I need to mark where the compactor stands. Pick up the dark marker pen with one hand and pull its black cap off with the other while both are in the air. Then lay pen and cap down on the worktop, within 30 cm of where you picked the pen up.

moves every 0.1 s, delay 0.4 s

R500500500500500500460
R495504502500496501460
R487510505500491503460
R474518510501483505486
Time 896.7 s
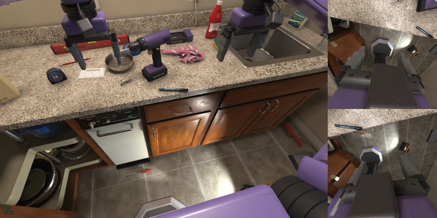C553 R559569353500600500597500525094e610544293 L455569342500600500597500524094e431515261

R462524515502475507500
R454528519503470509500
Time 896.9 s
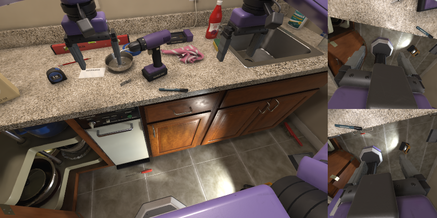C553 R559569353500600500597500525080e610544293 L455569342500600500597500524094e431515261

R449529521504468510500
R448529521505468510500
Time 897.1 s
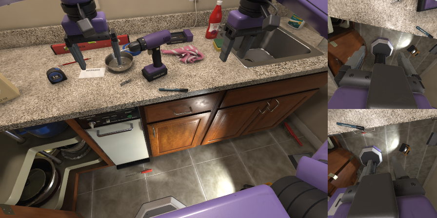C553 R556571354498600500595502532050e609544294 L455569342500600500597500524094e431515262

R448530521506468510500
R450532520507467510500
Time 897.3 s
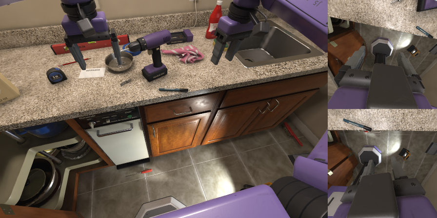C553 R548576357493600501588505547050e607546297 L455569342500600500597500524094e431515262

R453534519509467511500
R459537516510468511500
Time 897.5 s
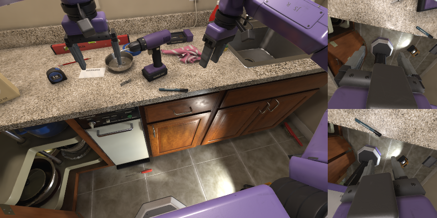C553 R539581361487599501576509564050e604548301 L455569342500600500597500524094e431515261

R466541513511469510500
R475540509510472509500
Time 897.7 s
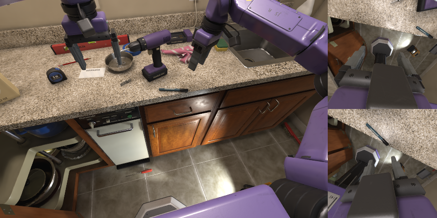C553 R530587365481598501560511579050e599550306 L455569342500600500597500524094e431515261

R484535505509478507500
R491523502506486505500
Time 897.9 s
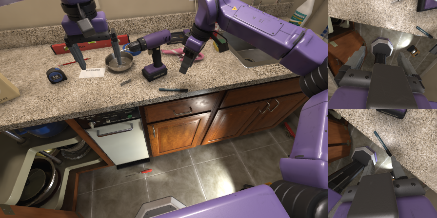C553 R521593368474597501541510590050e595553309 L455569342500600500597500524094e431515261

R496512500503493503500
hold
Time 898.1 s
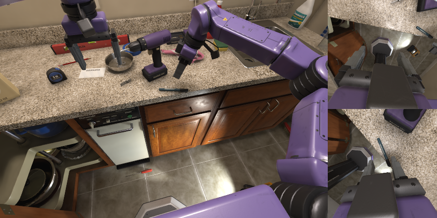C553 R515601370468595502522506597050e593558312 L455569342500600500597500524094e431515261

hold
hold
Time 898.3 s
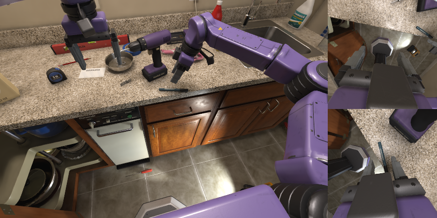C553 R512607371464593502509501600050e593562313 L455569342500600500597500524094e431515261

R498506500
R495513500
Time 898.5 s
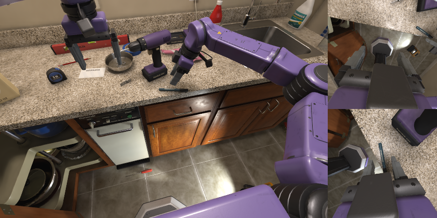C553 R511609371462593502505500600050e593563313 L455569342500600500597500524094e431515261

R491523499500499500500
R489529499
R489530499
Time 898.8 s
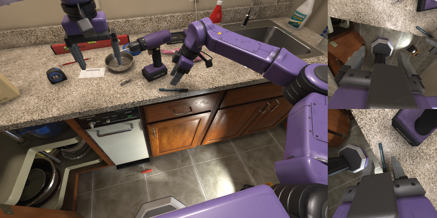C553 R511609371462593502505500600050e593564313 L455569342500600500597500524094e431515261

R492526499
R496518499
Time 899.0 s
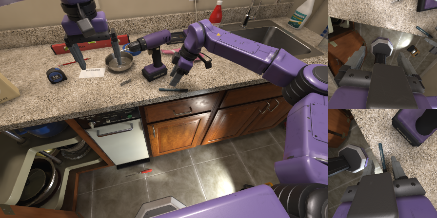C553 R511611371462593502505500600050e593564313 L455569342500600500597500524094e431515262

R499511499
R500505500
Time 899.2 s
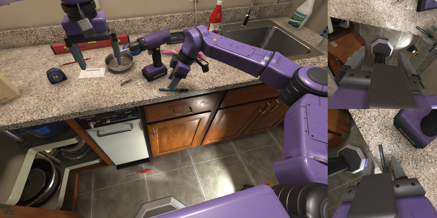C553 R509616371462593502504500600050e592566314 L455569342500600500597500524094e431515261

hold
hold
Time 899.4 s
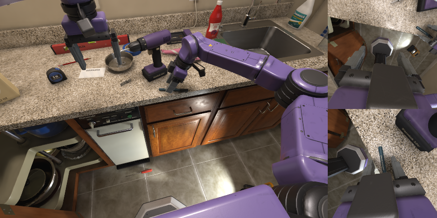C553 R507622371462593501504500600050e590568314 L455569342500600500597500524094e431515261

R499500500500500500492
hold
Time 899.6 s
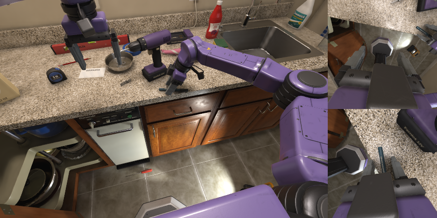C553 R507624371462593501504500600050e590569315 L455569342500600500597500524094e431515261

hold
hold
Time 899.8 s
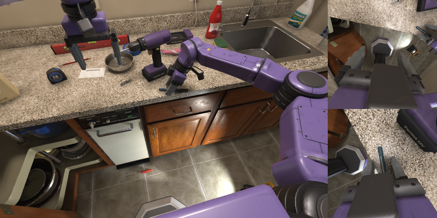C553 R507625371462593502504500600050e590570315 L455569342500600500597500524094e431515261

R500500500500500500460
R500500500500500500460
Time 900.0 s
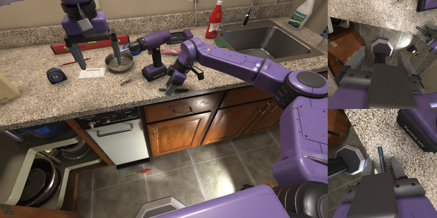C553 R507625371462593502504500600049e590570315 L455569342500600500597500524094e431515261

R500499499500500500488
hold
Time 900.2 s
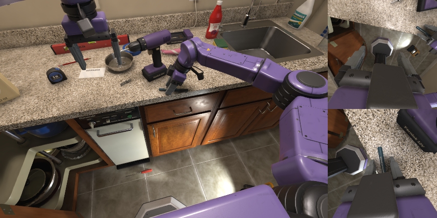C553 R507625371462593502504500600042e590570315 L455569342500600500597500524094e431515261

hold
R500500500
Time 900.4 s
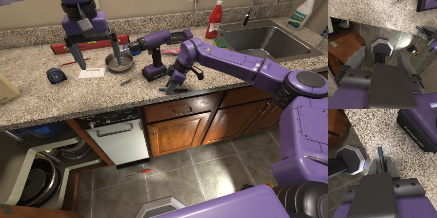C553 R507625371462593502504500600012e590570315 L455569342500600500597500524094e431515261

hold
hold
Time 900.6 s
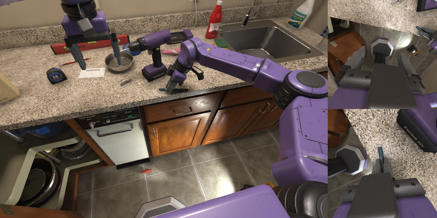C553 R507625371462593502504500600011e590570315 L455569342500600500597500524094e431515261

hold
hold
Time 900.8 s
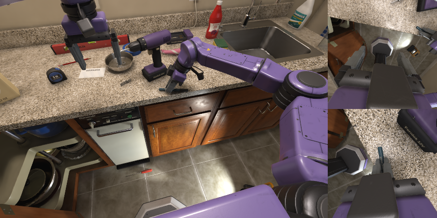C553 R507624371462593502504500600011e590570315 L455569342500600500597500524094e431515261

R500496500 L505502502502500499460
R501490501 L513505507503499497460
R502482503 L527509514507498495460
R504476506500502501500 L540513521510497492486
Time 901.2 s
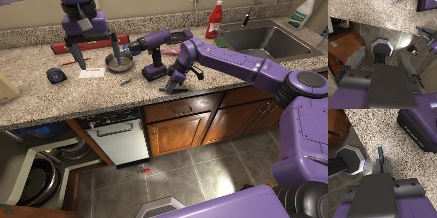C553 R507625371462593502504500600011e590570315 L455569342500600500597500524094e431515261

R505475511497509504500 L549516525512497490500
R507477514494518509500 L552517526512497490500
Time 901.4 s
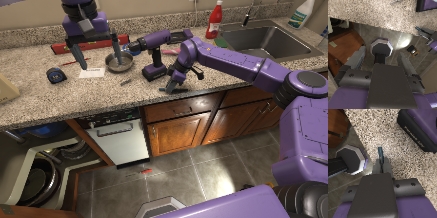C553 R507624371462593502504500600011e590570315 L456569342501600501597499524079e431515261

R508482517491524513500 L550515525512497490500
R508486518490527515500 L547513523511497491500
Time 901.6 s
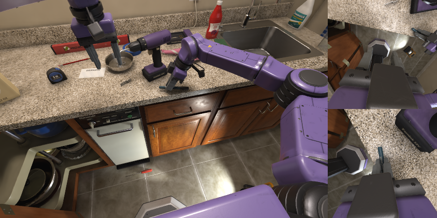C553 R507620372462593502505500600011e590568315 L461571345504600506596494526050e432516262

R508489519488528516500 L544512521511497491500
R508490519486528516500 L542512521510498491500e512509510
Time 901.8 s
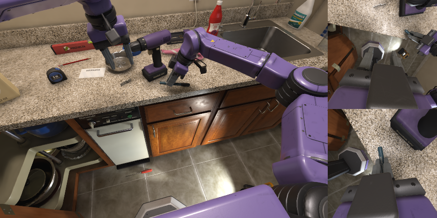C553 R508616374460591503511502599011e590567314 L471574350510599513595486527050e435517264

R509491520485527517500 L541512521510498491500e512510510
R510492522484526517500 L540512521510498491500e513511510
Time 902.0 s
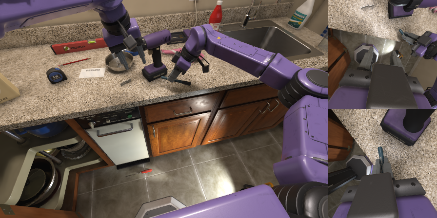C553 R509612377452588504527510596011e592567313 L480577355516597521594479528050e438518266

R510493523483525517500 L539512520510497491500
R511493523482524518500 L538512520510497491500
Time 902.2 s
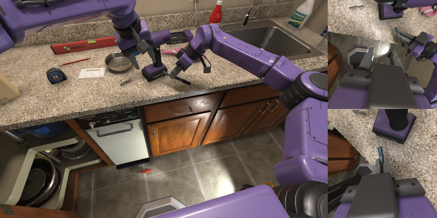C553 R511610380444583507542521588011e594569313 L488579359520594527592472528050e441519267

R511492522481523518500 L536512519510498490500
R511493522480522518500 L533513519510498490500
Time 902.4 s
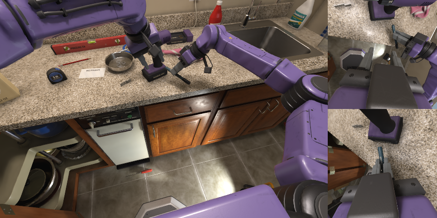C553 R513609384437577509554535577011e596571312 L495582363525591533590466527050e443521270

R511492523480520518500 L530513519510498490500
R511491523480518518500 L528513520510498490500
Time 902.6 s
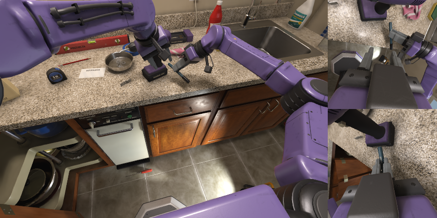C553 R514607389430571511560549563011e597573311 L502584366529587539587459526050e446523271

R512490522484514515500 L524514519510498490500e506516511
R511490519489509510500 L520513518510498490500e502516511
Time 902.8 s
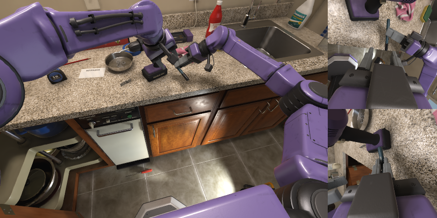C553 R517606393424564513562563547011e597575311 L509586370534583544584452525050e449526273

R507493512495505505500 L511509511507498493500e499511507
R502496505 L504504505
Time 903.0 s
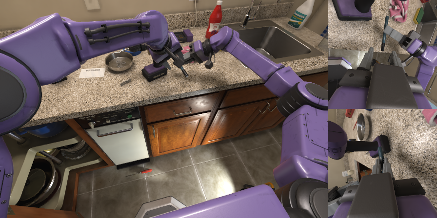C553 R519604397419557515559575530011e596577312 L515589374538578550581446523050e452528275

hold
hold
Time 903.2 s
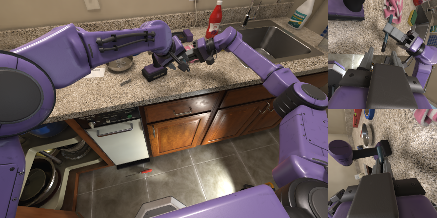C553 R521603401415551517553583517011e595578312 L519591377542572555577440520050e453531277

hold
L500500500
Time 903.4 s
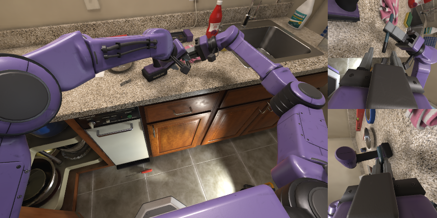C553 R522601403414549518551585512011e593578313 L521593379544568558574436519050e453534278

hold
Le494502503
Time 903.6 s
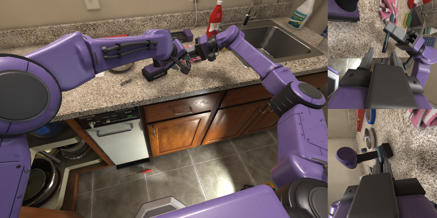C553 R522601404414549518551585513011e593578313 L521593379545568559574435518050e453534279

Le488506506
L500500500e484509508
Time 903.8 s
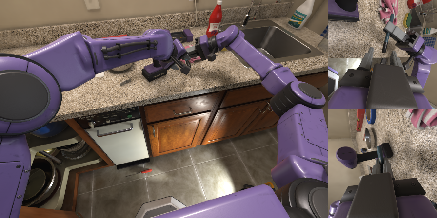C553 R522601404415549518551585513011e593578313 L521593379545568559574435518050e453534279

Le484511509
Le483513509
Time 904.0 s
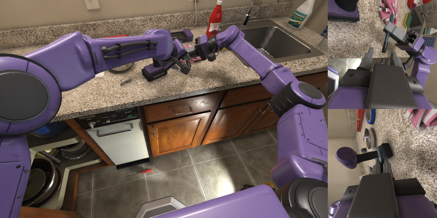C553 R522601403415549518551585513011e593578313 L521593379545568559574435518050e453534278

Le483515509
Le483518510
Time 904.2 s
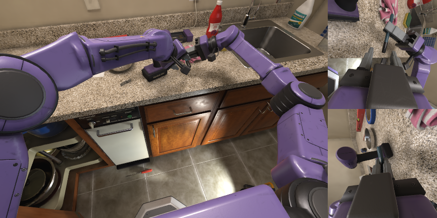C553 R522601404415549518551585513011e593578313 L521593379545568559574435518050e451535280

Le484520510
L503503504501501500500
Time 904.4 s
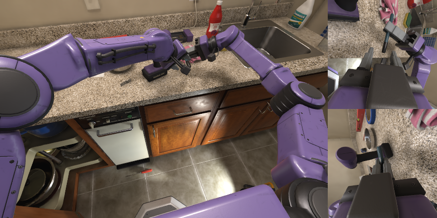C553 R522601403415549518551585513011e593578313 L521593379545568559574435518050e448537281

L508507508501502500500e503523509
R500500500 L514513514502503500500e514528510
